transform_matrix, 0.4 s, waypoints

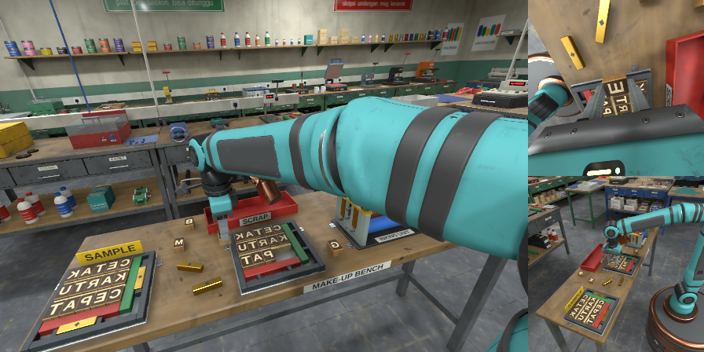R 583 104 100, 0 0 -100, 99 -15 0, 41. Camera 71 209 498, 82 -37 -43, -43 -90 -5
matrix: 0.150 0.989 0.004 0.583 0.989 -0.150 0.004 0.104 0.005 0.003 -1.000 0.100; gripper: 0.041

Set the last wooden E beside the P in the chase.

matrix: 0.158 0.987 -0.004 0.522 0.987 -0.158 -0.003 -0.003 -0.003 -0.004 -1.000 0.083; gripper: 0.033
